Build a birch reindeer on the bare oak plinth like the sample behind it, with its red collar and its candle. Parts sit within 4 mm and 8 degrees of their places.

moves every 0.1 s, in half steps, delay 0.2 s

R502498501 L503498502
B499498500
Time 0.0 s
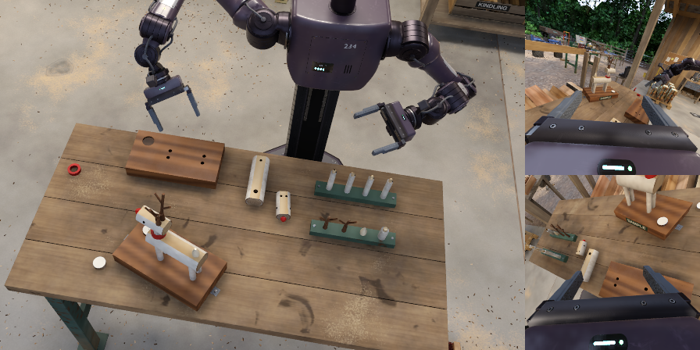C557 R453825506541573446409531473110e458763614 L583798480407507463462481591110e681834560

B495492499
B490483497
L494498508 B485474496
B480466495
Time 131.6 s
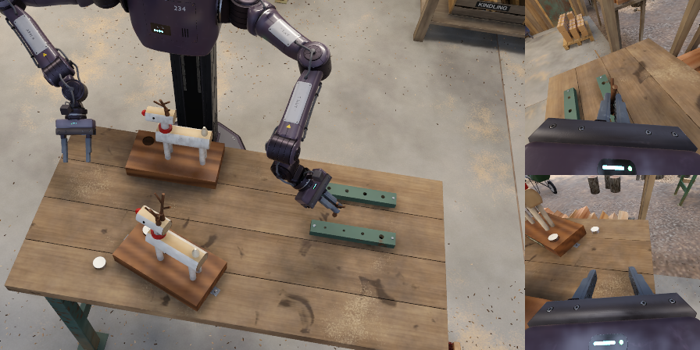C557 R372857490505557418400500494057e314791597 L571848449576555466445526421006e551780534

L449476511500536500500
L449474514499536502500
L448474515499536502500
L448474515500536500500
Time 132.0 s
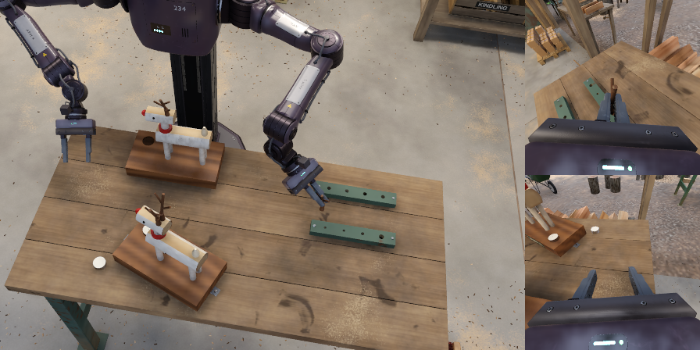C557 R372857490505557418400500494057e314791597 L561843450566555448428526436006e560778544

L445474516500536500500
L445474516500536500500
L445476519500538500500
L447474520499538502500
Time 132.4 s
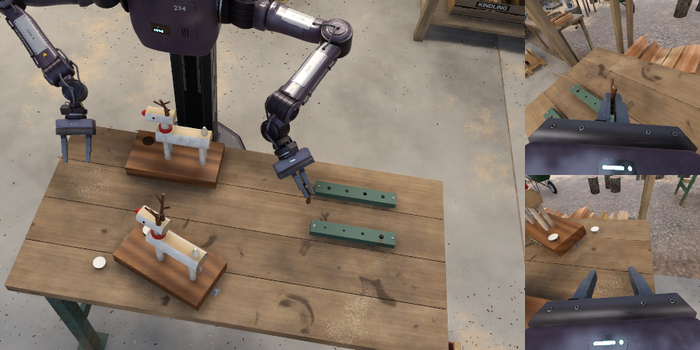C557 R372857490505557418400500494057e314791597 L548837453547555431412526461006e567779556

L446474521499536502500
L446474521500536500500
L445476523500536500500
L443476525500536500500
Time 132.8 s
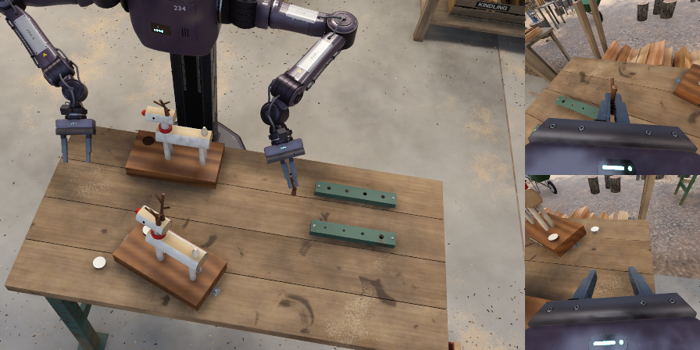C557 R373857490505557418400500494057e314791597 L536832457525555420404525487006e572782569

L444476527500536500500
L445474529500536500500
L444474530500536500500
L444474530500536500500
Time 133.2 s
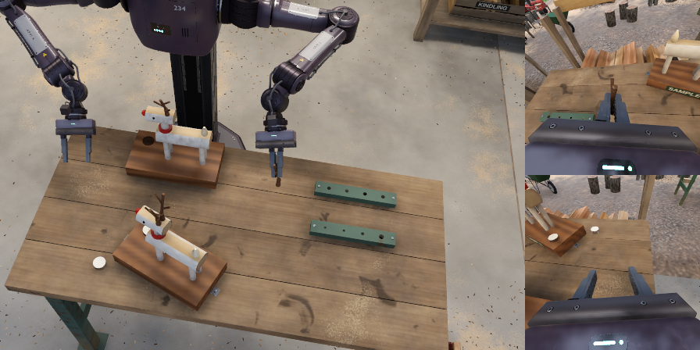C557 R372857490505557418400500494057e314791597 L523826462503555417404526514006e574784577

L446476531500536500500
L444476533500536500500e500512513
L443476535500536500500
L443474535499536502500
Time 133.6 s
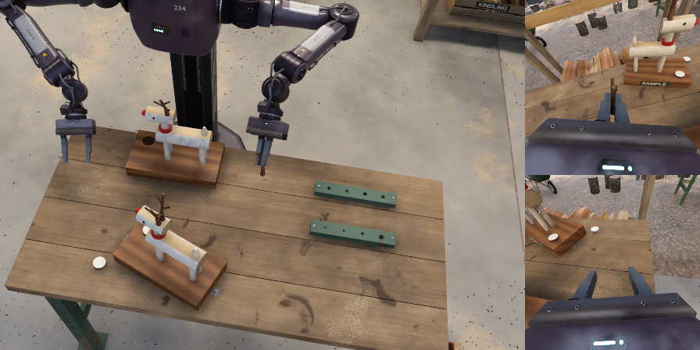C557 R372857490505557418400500494057e314791597 L511821468480555419412526539006e574786582

L444476537502536501500
L445474539502536501500
L444474540500538500500
L444474540500538500500
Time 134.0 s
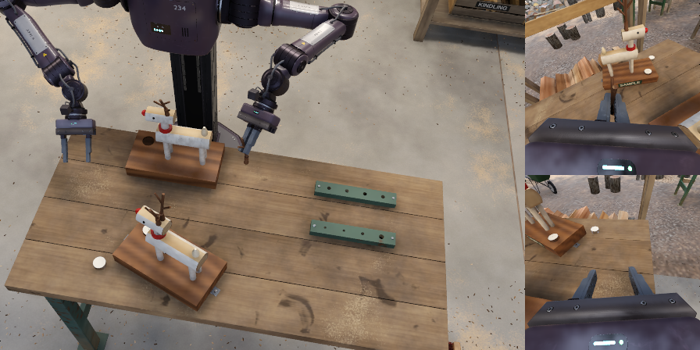C557 R372857490505557418400500494057e314791597 L499816476459555428426526562006e574787584

L445474541500536500500
L447474543499536502500
L446476544499536502500
L445474546500536500500
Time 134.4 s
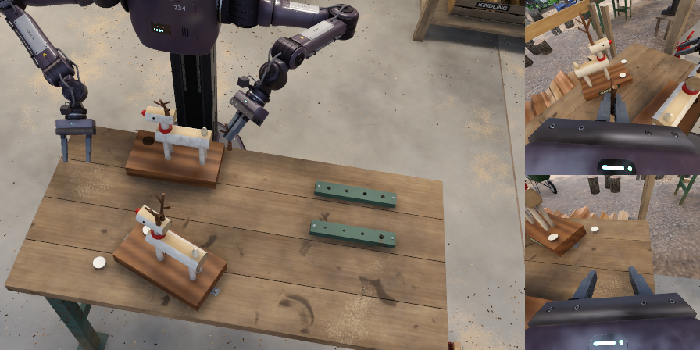C557 R372857490505557418400500494057e314791597 L486810484440555442446526580006e574786582

L446474547500536500500
L446476547500536500500
L447476550500536500500
L448474548500536500500
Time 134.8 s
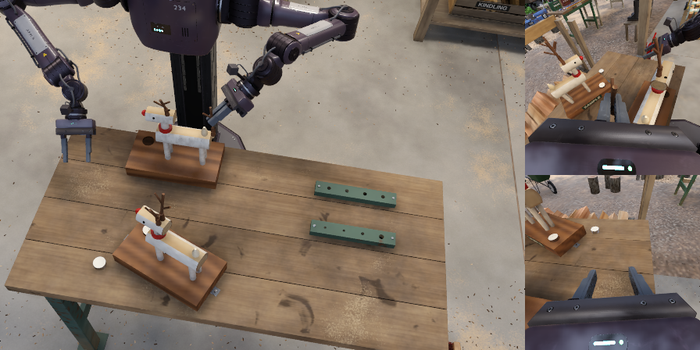C557 R372857490505557418400500494057e314791597 L474805494426555460470526592006e574784577

L448474551502536501500
L447476553502536501500
L446478554499536502500
L443482552499534502500e480466457
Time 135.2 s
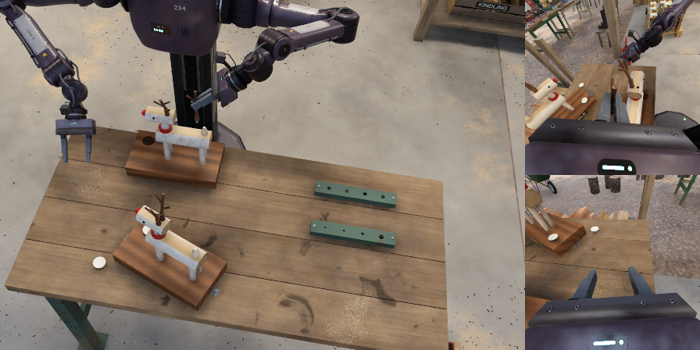C557 R372857490505557418400500494057e314791597 L462800504418555482496525597006e572779570

L439496546500528500500e478466453
L441508538500520500500
L454514527500510500500
L471512515
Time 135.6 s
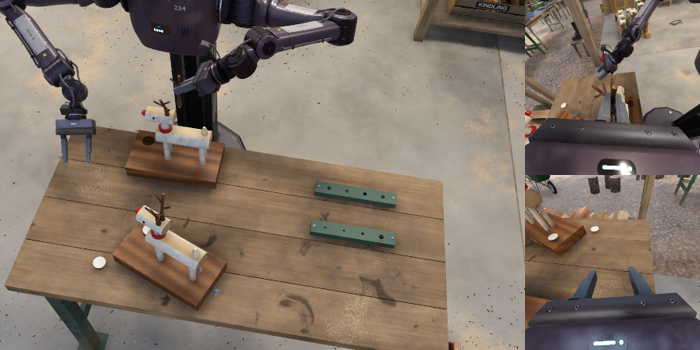C557 R372857490505557418400500494057e314791597 L449797514416555503520526594006e568773560

L488506509
L499502504
hold
hold
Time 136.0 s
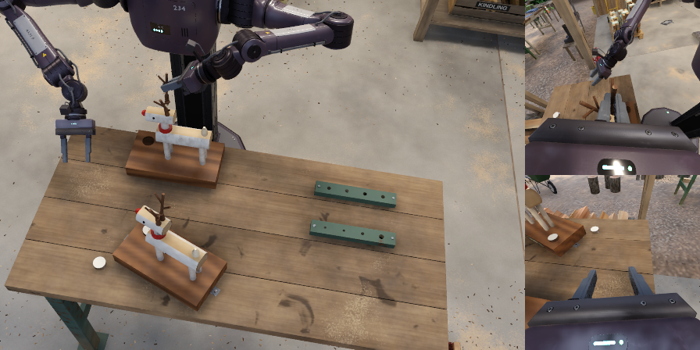C557 R372857490505557418400500494057e314791597 L442800518417555507525526593006e566771555

hold
hold
L502500501
L503500500
L503500500
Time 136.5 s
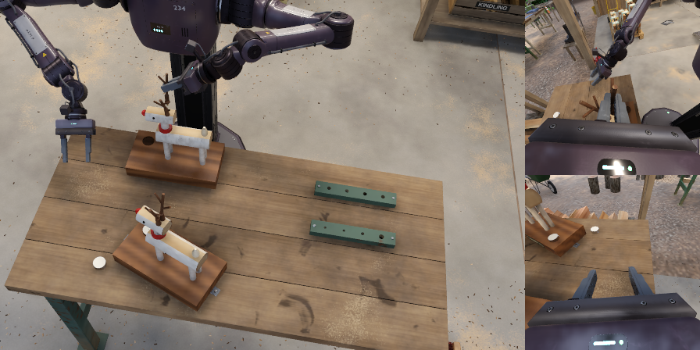C557 R372857490505557418400500494057e314791597 L442800518417555507524526594006e566771555

hold
hold
L500512500501498498500
L499526502501496498500
L500528503
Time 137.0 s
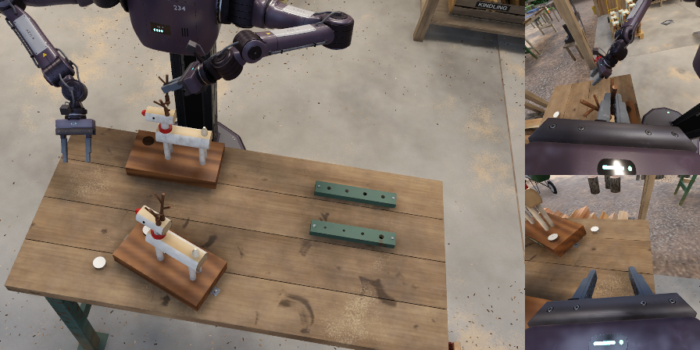C557 R372857490505557418400500494057e314791597 L442800518417555507524526594006e566771555

L502526501
L500522503
L500518503
L502510501
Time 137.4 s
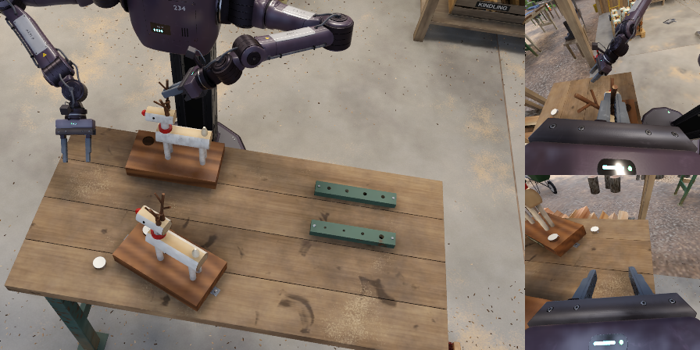C557 R372857490505557418400500494057e314791597 L442805517417555506523525594006e566772554

hold
L500500503
hold
hold
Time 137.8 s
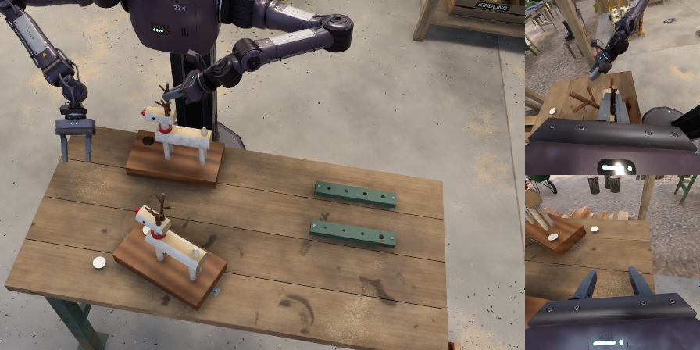C557 R372857490505557418400500494057e314791597 L442808517417555505523525594006e566773554

hold
L500500503500500500523
hold
hold
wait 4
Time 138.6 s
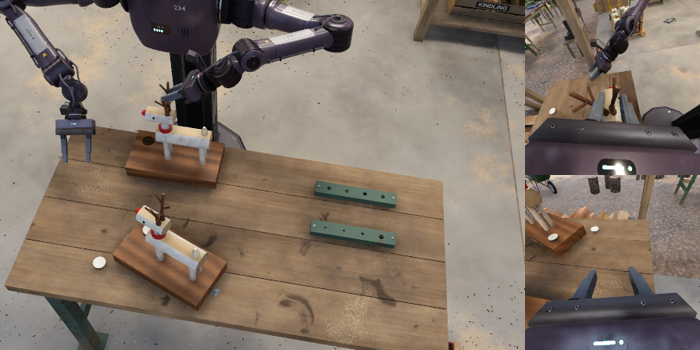C557 R372857490505557418400500494057e314791597 L442808517417556506523525594029e566773554

hold
R505500486500498500494 L512492501
R510504470500496500500 L526482500
R518506451500496500500 L540474498
R523508434497494500500 L551468496
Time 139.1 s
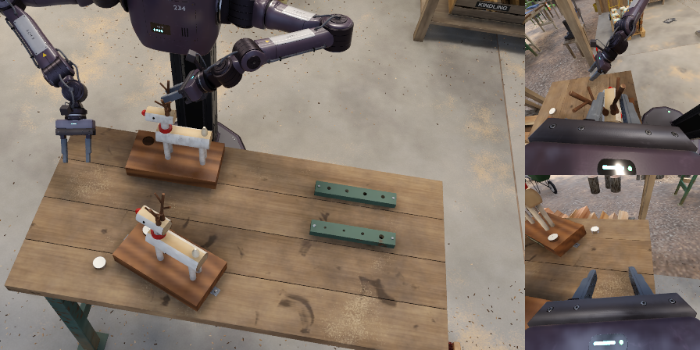C557 R373858488506557418400500493057e314791596 L443808517417556506523525594029e566773555

R527510422497492500500 L563464490
R530510415498490499500 L568464484
R530510412497490500500 L561472484
R528512411499490502500 L551480483
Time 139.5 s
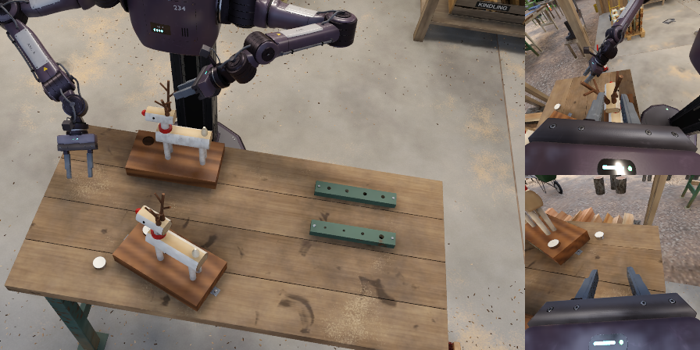C557 R377860474509557418401500489051e318796583 L453801516417555505523525594029e570776563

R528512411500490500500e544514423 L535486487
R528510411498492499500e548512428 L523490493
R529512414497492500500e554514430
R529512414497490500500e561514431
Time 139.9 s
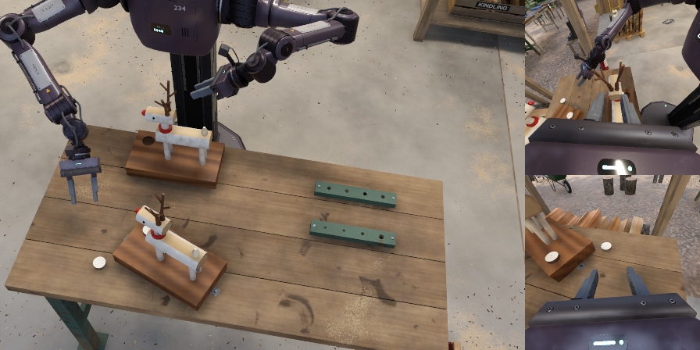C557 R384863454516556419402500481051e326800567 L465797512417555505523525594029e572778568

R526518417497490500500 L499498504
R524524423498492499500
R520534437
R514536453500498500500
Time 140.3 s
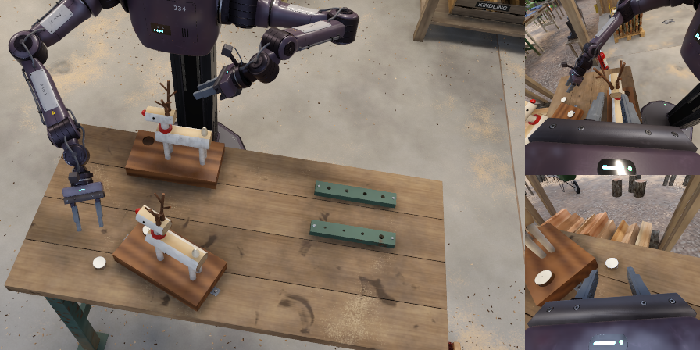C557 R391866434522555419403500474051e339803553 L466796511417555506523525594029e572778568

R508532470499498502500
R503522487 L498498503
R500512497
hold
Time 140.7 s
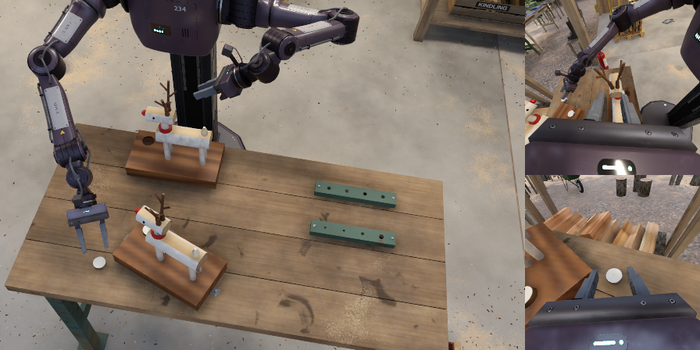C557 R395874422524555420404500471051e352807544 L466796511417555506523525594029e572778568

hold
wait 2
R498498503
R495498504
L496498505
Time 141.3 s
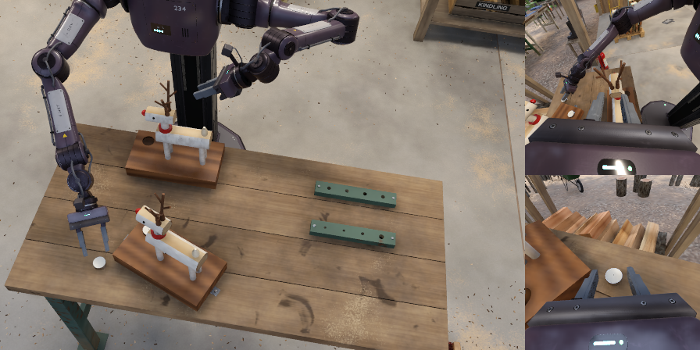C557 R395876421524555420404500471051e354808544 L466796511417555506523525594029e572778568

hold
hold
hold
R501508496
R503520490500500497500
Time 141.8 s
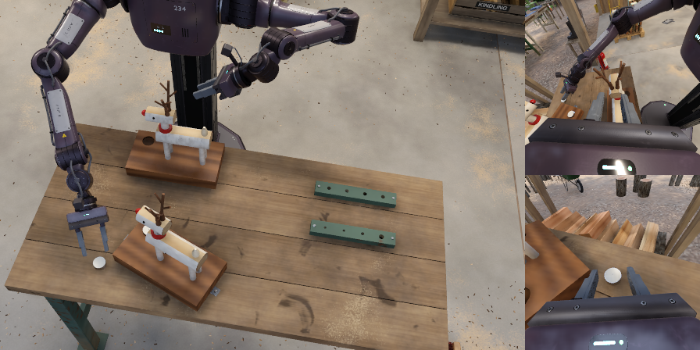C557 R395876421524555420404500471051e354808544 L466796512417555506523525594029e572778568

R505530486 L499500502
R507532485
R505526486
R503516492
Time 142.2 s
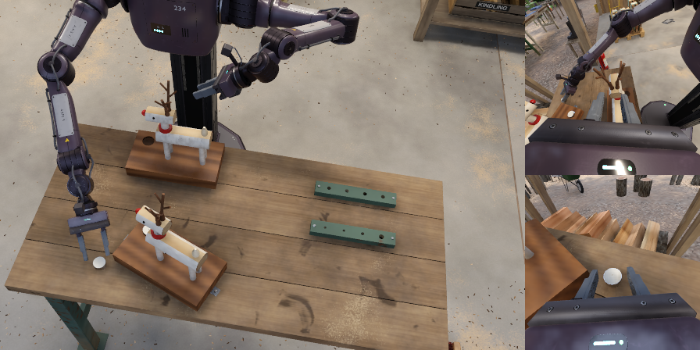C557 R396880419525554420404501471051e360811542 L466796511417555506523525594029e572778568

R500506500
hold
hold
R499498504500500500483
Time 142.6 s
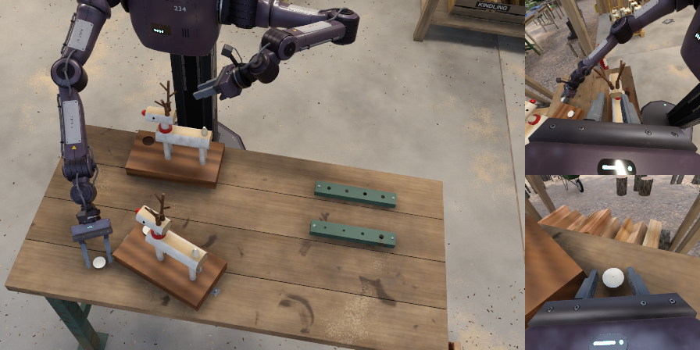C557 R397884416525554420404501471051e368813540 L466796511417555506523525594029e572778568

R499498504
hold
hold
L498498503
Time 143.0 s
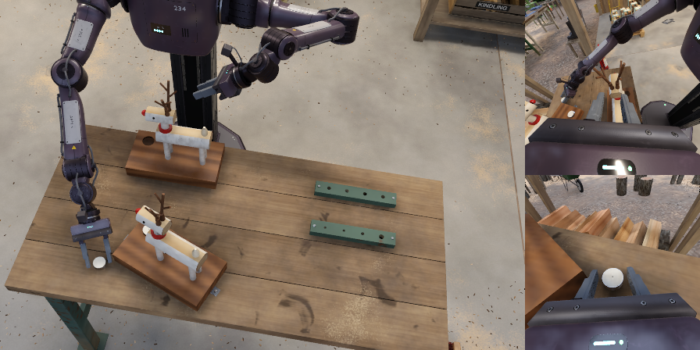C557 R397884416525554420404501471051e368813540 L466796511417555506523525594029e572778568

hold
hold
R499496504500500500496
hold
hold
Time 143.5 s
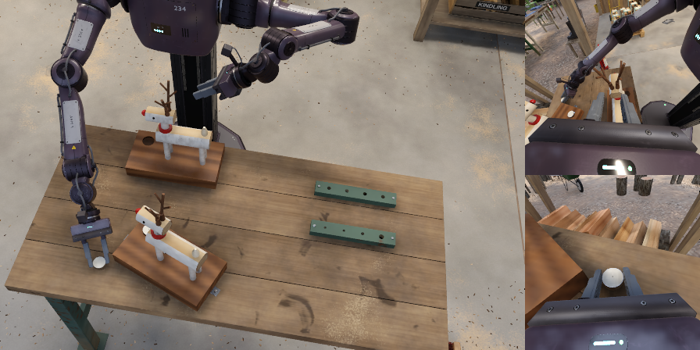C557 R397884416525554420404501471037e368813540 L466796511417555506523525594029e572778568

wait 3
R498498506
hold
hold
R501496506
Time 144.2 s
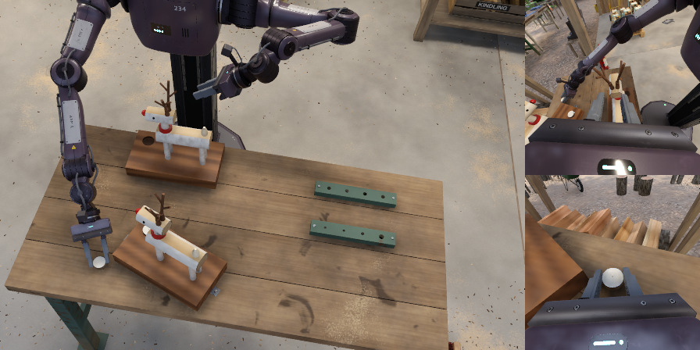C557 R397884416524555420404501471037e367813540 L466796511417555506523525594029e572778568

hold
R499494504
R498480503
R498464506
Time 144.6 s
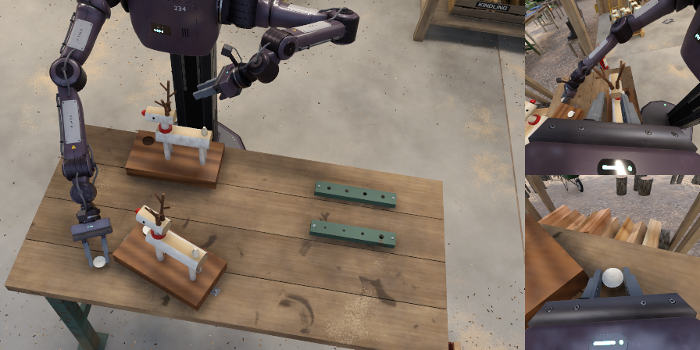C557 R397884417524555420404501471037e367813540 L466796511417555506523525594029e572778568

R501452521500496500500
R507446540498490499500
R510460569498484499500
R515476589500478500500
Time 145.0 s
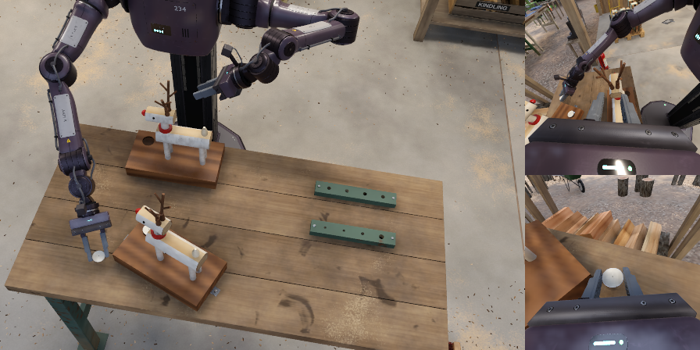C557 R397876419526554420405500469037e360809541 L466796511417555506523525594029e572778568

R518486602500474500500
R520488606500474500500
R521490607500474500500
R520490606501474498500
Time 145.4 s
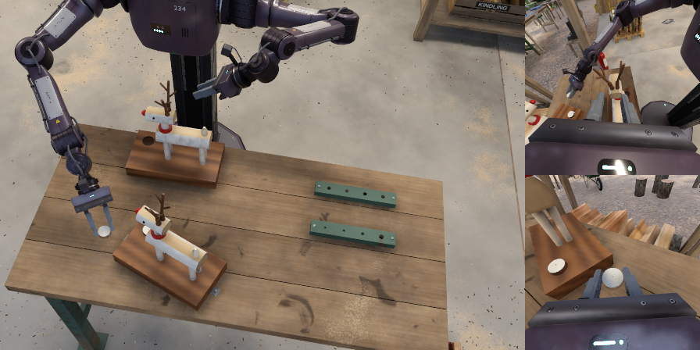C557 R400871439538554425411500454037e341805551 L466796511417555506523525594029e572778568

R520490606501472498500
R520490606500472500500e461478548
R520490606498474499500e466476544
R518490607500474500500e469480547
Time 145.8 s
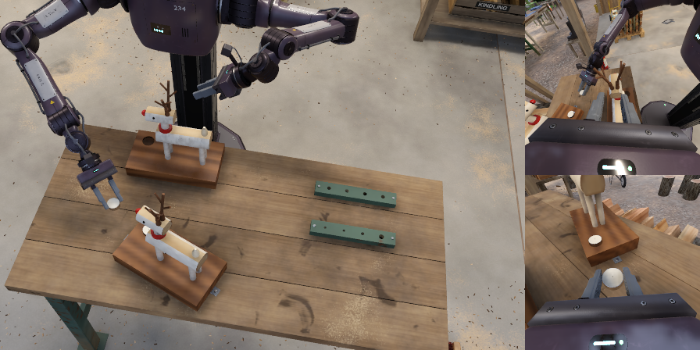C557 R404869462552554434422500438037e329801563 L466796511417555506523525594029e572778568

R520490609500472500500
R520490606500472500500
R518490607501474498500
R518490607501474498500
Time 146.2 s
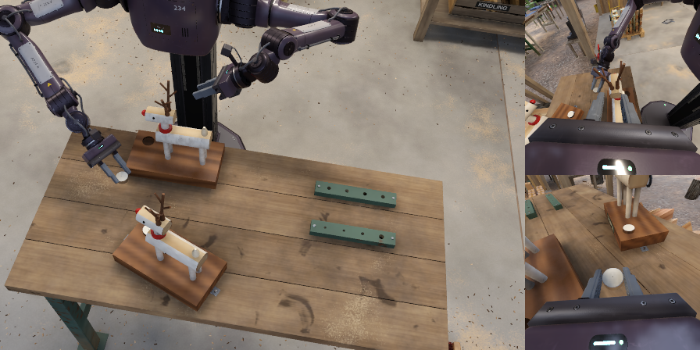C557 R408867485564554446435500424037e321796575 L466796511417555506523525594029e572778568

R518490607500474500500
R518490607500474500500
R519492603500474500500
R524496594500476500500
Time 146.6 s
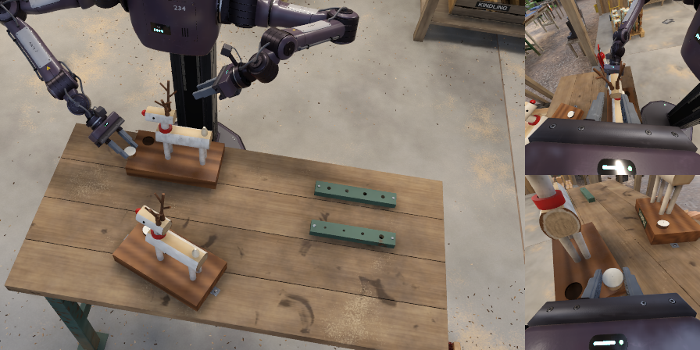C557 R412864509573554459451500413037e316793587 L466796511417555506523525594029e572778568

R534508567500482500500
R542518540500486500500
R538520516
R527516501e508510466
